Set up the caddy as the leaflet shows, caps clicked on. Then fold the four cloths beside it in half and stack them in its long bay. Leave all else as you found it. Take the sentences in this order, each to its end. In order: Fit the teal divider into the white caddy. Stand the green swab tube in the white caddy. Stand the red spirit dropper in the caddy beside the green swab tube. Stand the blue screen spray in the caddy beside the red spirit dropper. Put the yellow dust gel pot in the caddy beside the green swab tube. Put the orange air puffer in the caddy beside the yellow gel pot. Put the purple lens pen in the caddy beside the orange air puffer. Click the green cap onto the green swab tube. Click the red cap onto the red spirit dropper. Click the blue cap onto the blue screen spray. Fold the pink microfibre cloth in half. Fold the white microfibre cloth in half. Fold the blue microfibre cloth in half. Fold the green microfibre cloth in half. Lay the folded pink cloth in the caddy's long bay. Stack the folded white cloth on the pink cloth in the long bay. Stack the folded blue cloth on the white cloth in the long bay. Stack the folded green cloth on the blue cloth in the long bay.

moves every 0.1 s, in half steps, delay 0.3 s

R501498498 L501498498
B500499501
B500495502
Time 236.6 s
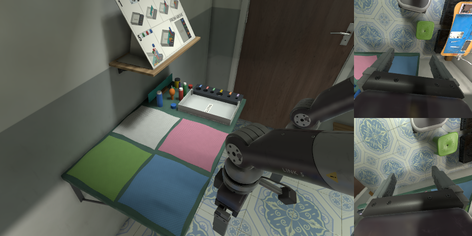C540 R579649351501600500439500421094e611539320 L525630308500600500439500421094e556540256

B501490504
B502486507
B502481509
B502476511
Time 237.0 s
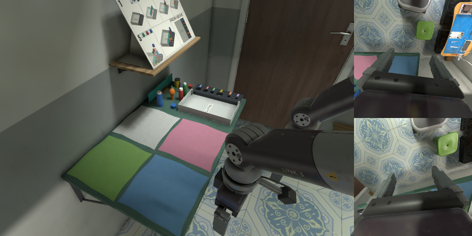C540 R579649352501600500439500421094e612539321 L525630308500600500440500420094e557540257

B503472513
B504467515
B504463517
B504459519
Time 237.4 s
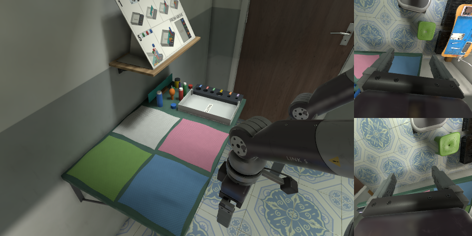C540 R581649360501600500442500419094e615539329 L529630314500600500442500418094e562540263

B505455521
B505451523
B506447525
B506444526
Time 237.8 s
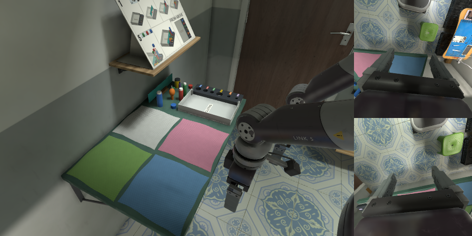C540 R584649371501600500446500416094e619539340 L534630323500600500446500416094e569540272

B507441527
B507438529
B508435530
B508433531
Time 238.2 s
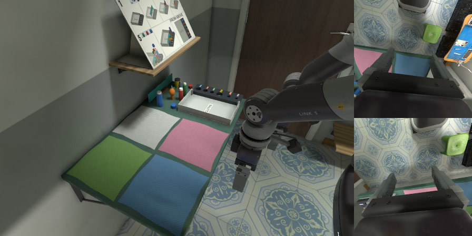C540 R587649388501600500452500412094e624539359 L541630337500600500453500412094e579540288

B508431532
B508429533
B509428534
B509427535
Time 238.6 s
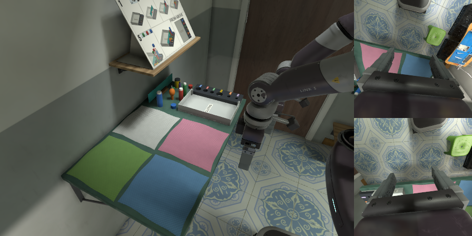C540 R589649413501600500461500408094e629539391 L549630357500600500462500407094e593540315

B509425535
B509425535
B510424535
B510425535
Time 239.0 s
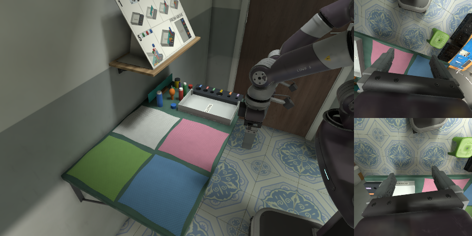C540 R589649434501600500470500405094e631539412 L554630374500600500471500404094e600540333

B509425535
B509424535
B509426534
B509427534
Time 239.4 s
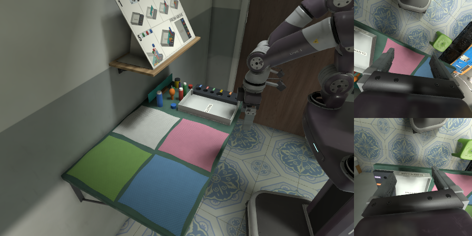C540 R586649462501600500481500402094e629539448 L558630398500600500482500402094e609540366

B508429534
B508430533
B508432532
B508434530
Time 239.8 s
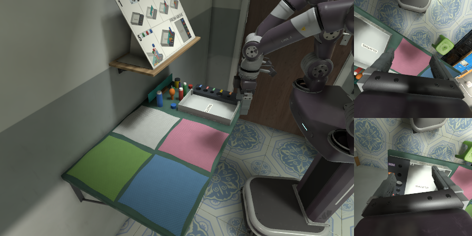C540 R581649485501600500491500400094e625539476 L559630420500600500492500400094e614540393

B508437529
B507440528
B506444526
B506446525
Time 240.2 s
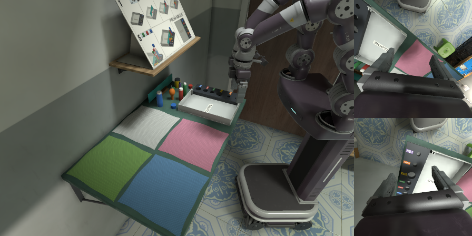C540 R575649504501600500500500400094e621539495 L559630436500600500500500400094e615540411

B506451523
B505454522
B504458520
B504462518
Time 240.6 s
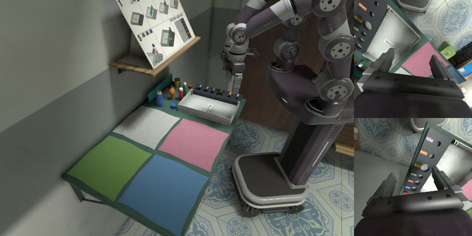C540 R568649521501600500507500400094e614539517 L557630452500600500508500400094e615540432

B504466516
B503470514
B502475511
B502480509
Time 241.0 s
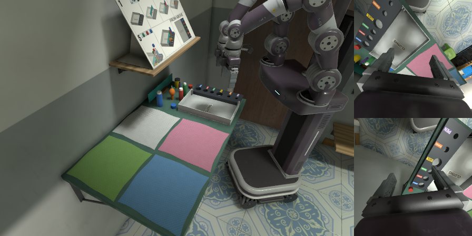C540 R561649534501600500514500401094e606539535 L554630465500600500515500401094e614540451

B502485507
B501489505
B501494503
hold
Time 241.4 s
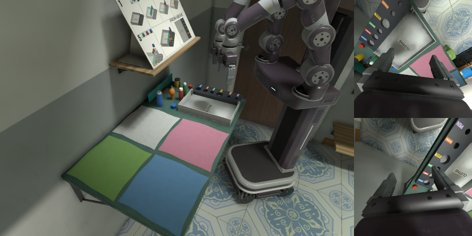C540 R557649540501600500516500401094e603539542 L553630471500600500517500402094e613540458

hold
hold
hold
hold
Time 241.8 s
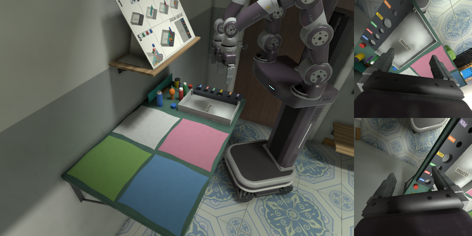C540 R557649541501600500517500401094e602539544 L553630472500600500518500402094e612540460

R492500504499496504500 L502498494501506503500
R483502507497490508500 L501500485502512505500
R473502512497484509500 L500500477502518507500
R466502513498480512500 L501498473502522507500
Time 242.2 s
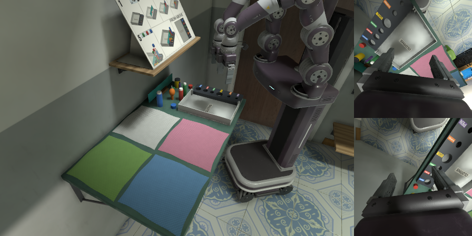C540 R557649541500600500517500402094e602539544 L553630472500600500517500402094e612540460

R459504515497478516500 L500498468503526510500
R454504516494476517500 L499500466505530510500
R454504518494474517500 L499500466505530510500
R454504518493474519500 L499498466503530510500
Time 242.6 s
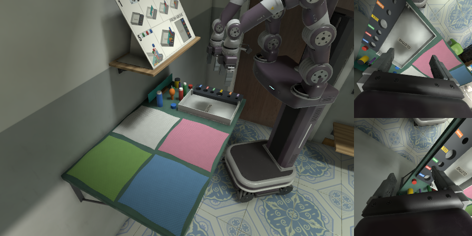C540 R550650543493600497530499405094e600540545 L552630467495600502503502400094e614539458

R454504518493474519500 L499498466502530511500
R454502518495474520500 L502500465504530512500
R454502518496474518500 L502500465505532510500
R454504518496474518500 L499498466503532510500
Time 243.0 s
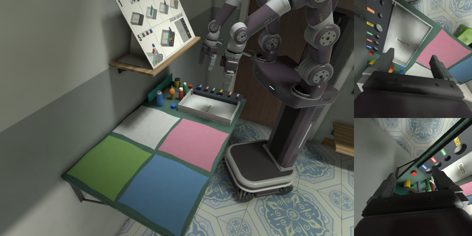C540 R539652547482598489547499412094e596542548 L552630459488599507480505402094e617538454

R452504517495472520500 L499500466502530511500
R454502516493472519500 L499500466504530512500
R456502517493474519500 L502498465505530510500
R457502515494474517500 L501498466503530510500
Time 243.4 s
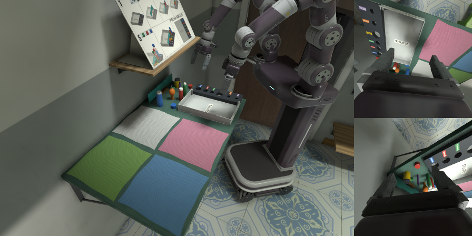C540 R529653551473594481563503423094e591546552 L551631452483598514457506410094e619537450

R454502516496474518500 L499500466502532511500
R454502516495474520500 L499500466504532512500
R459502515494476517500 L500500468505528510500
R466502513495480515500 L501498473504524508500
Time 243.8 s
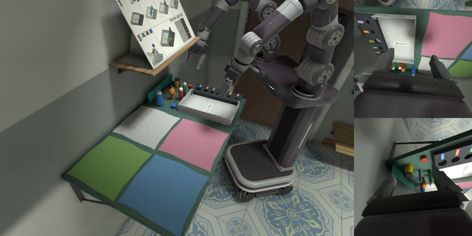C540 R519654554466590471577508437094e586551557 L551631444479595521438504422094e619537447

R473502510496484511500 L503498478502520507500
R481500506497488509500 L504500482500516506500
R490498505500492506500 L501500490
L501498496
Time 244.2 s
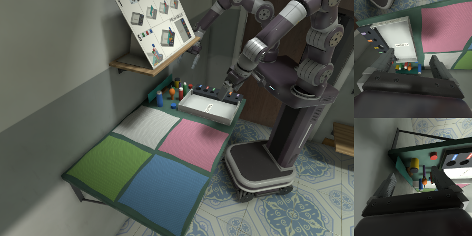C540 R510655557462584461585515450094e580558563 L551631438478593529423502436094e618539442

L503498499500500500500
hold
hold
hold
hold
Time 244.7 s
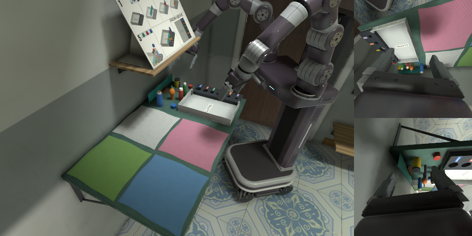C540 R508655558462583459587517454094e578560564 L551631436478593530420500440094e617539441

R503496499
L504498499
hold
L503498499
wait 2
R495500496498500499460
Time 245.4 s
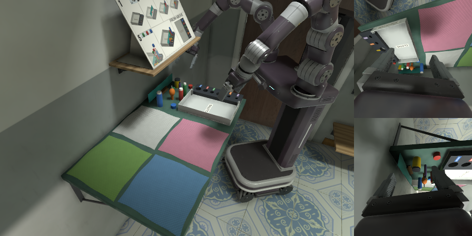C540 R508655558462583459587517454094e578560564 L551631436478593530420500440094e617539441

R486502491499500497460
R479506488501502498460
R474508484501502498470
R468508483501500498500
R464510481501500496500
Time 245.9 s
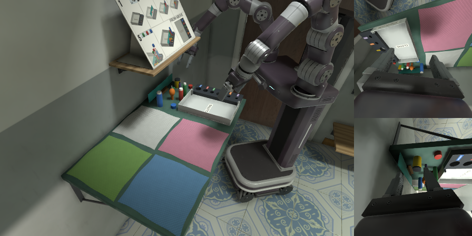C540 R505656557463583459587516453043e576562564 L551631436477593530420500440094e617539441

R463510479
R465510479501500498500
R464508481501500496500
R464510481
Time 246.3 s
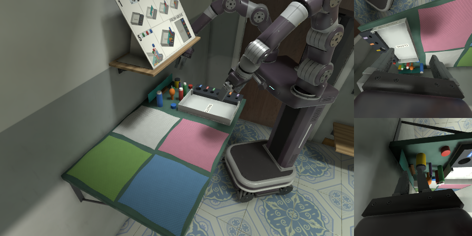C540 R498658553465584459587514453024e572565562 L551631436477593530420500440094e617539441

R466510482501502498500
R469508485501502498500
R477506488
R484504490500500500500
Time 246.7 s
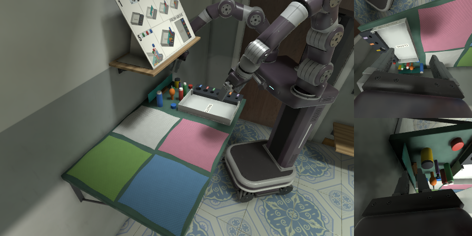C540 R490661549467585460588512453024e566571560 L551631436477593530420500440094e617539441

R493500495
hold
R503498499
hold
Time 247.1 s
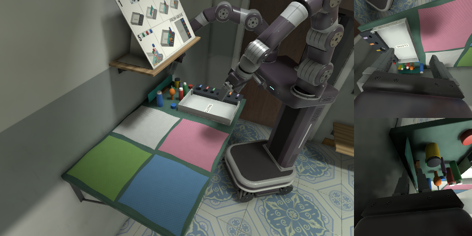C540 R485663547468586460588511453024e562576559 L551631436478593530420500440094e617539441

hold
R499502497
R497504497
R498506495
R498508495
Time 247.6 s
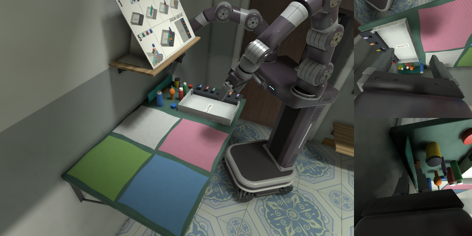C540 R485663546467586461587512453024e562576558 L551631436478593530420500440094e617539441

R498508495
R498506495
R498506495
R498508495
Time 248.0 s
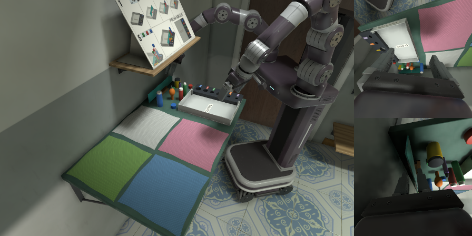C540 R484664546467586461587511453024e561578558 L551631436478593530420500440094e617539441

R498508495
R498508495
R499508496
R499508496
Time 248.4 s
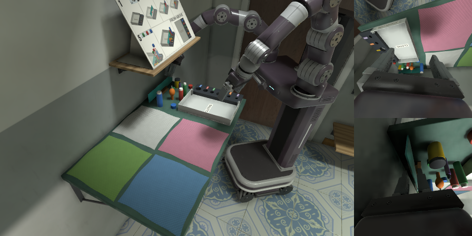C540 R483666545467586461587511453024e560579558 L551631436478593530420500440094e617539441

R499508497
R499510497
R501510498
R501508496
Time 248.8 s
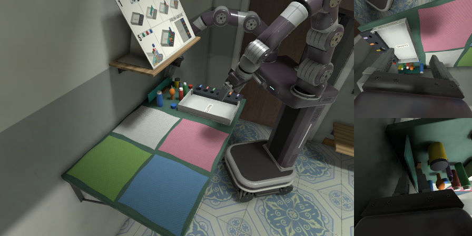C540 R482669544467586460587511453024e559582557 L551631436478593530420500440094e617539441

R501508496
R501508498
R501508498
R501504498
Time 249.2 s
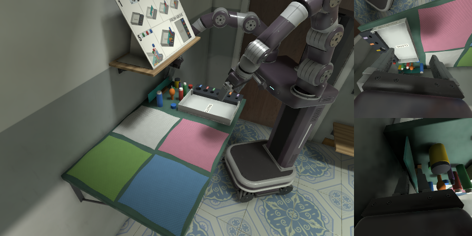C540 R482671543467586460587512453024e558583557 L551631436478593530420500440094e617539441

hold
hold
R502498501500500500476
hold
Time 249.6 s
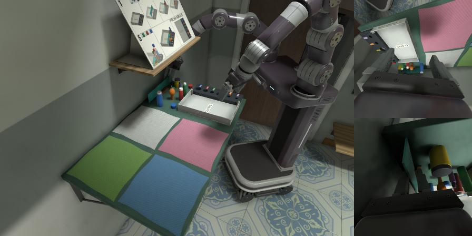C540 R481673543467586461587512453024e558585557 L551631436478593530420500440094e617539441

hold
hold
hold
hold
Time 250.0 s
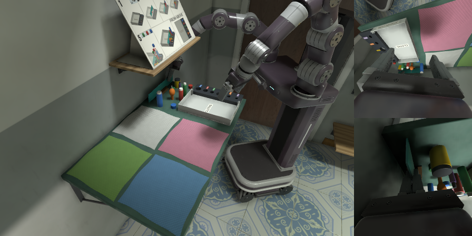C540 R481673543467586461587511453007e558585557 L551631436478593530420500440094e617539441

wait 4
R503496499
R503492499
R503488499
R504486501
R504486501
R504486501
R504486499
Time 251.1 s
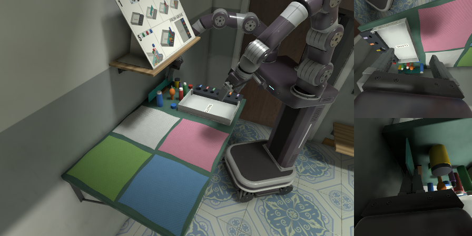C540 R481672543468586461587511453007e558584557 L551631436478593530420500440094e617539441

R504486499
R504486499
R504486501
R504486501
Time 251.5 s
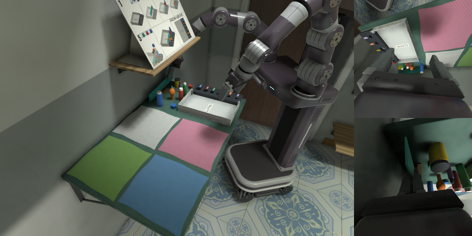C540 R482669543467586461587512453007e559581557 L551631436478593530420500440094e617539441

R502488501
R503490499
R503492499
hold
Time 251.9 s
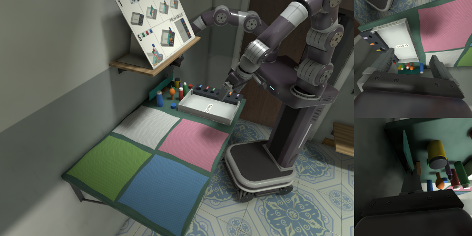C540 R482667543467586461587511453003e559580557 L551631436478593530420500440094e617539441

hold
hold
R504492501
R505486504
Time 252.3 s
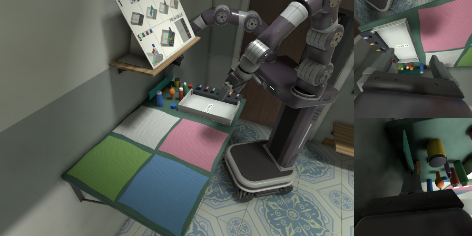C540 R482666543468586461587511453003e560579557 L551631436478593530420500440094e617539441

R507482505
R509480505
R509476510
R512474513
R514474515
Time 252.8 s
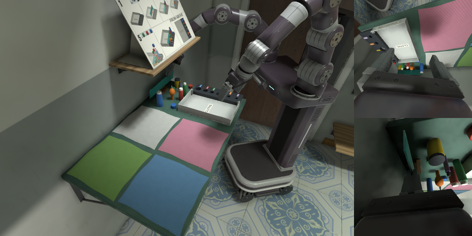C540 R483664544467586461587512453003e561577557 L551631436478593530420500440094e617539441

R516474516
R516478516
R514480515
R511486512
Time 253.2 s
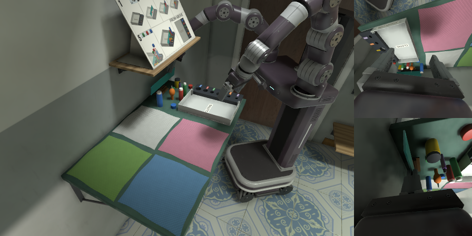C540 R485659546467586461587512453003e563574558 L551631436478593530420500440094e617539441

R507488509
R505492504
hold
hold
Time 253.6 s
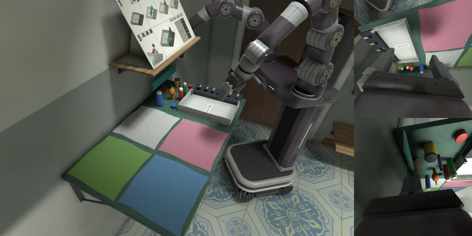C540 R488655550468586461587511453003e565570560 L551631436478593530420500440094e617539441

R507490505498500499500
R515482512
R523472521499502497500
R526466524
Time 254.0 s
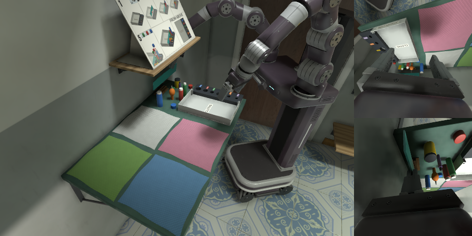C540 R488655550468586460587511453003e566570560 L551631436478593530420500440094e617539441

R529464525499502497500
R534464524497502497500
R535464521497502497500
R539466516498504495500
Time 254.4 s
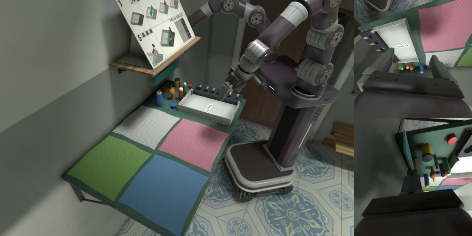C540 R493648555468586460587509451003e570565562 L551631436478593530420500440094e617539441

R542470506499510496500
R547474499499516497500
R551478492497518497500 L503498499
R553480487497520497500
